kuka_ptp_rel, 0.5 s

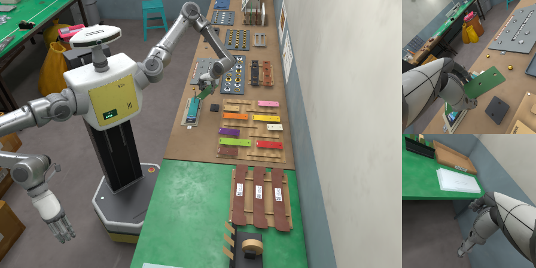R joints 7 96 -10 135 62 -59 56, 518 -427 191, 0 0 -100, 100 0 0, 104, tips 9 -10 133, 25 112 135, 7 113 135, -11 113 131. L joints 62 132 -104 118 -73 87 6, 126 560 124, 0 1 -100, 95 30 1, 45, tips 13 -19 134, 26 -81 135, 7 -81 135, -11 -46 60. Torso joints 658. Base. Camera 1272 -376 1139, -58 45 -68, 62 78 -2

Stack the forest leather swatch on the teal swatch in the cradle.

R: PTP_REL {A1 0.49, A2 -0.08, A3 -0.23, A4 -0.08, A5 0.22, A6 -0.24, A7 -0.12}
L: PTP_REL {A1 -1.95, A2 4.96, A3 -8.12, A4 8.12, A5 7.65, A6 -12.07, A7 16.02}
L: GRIP(30.3)
SET_torso({t1 -1.2})
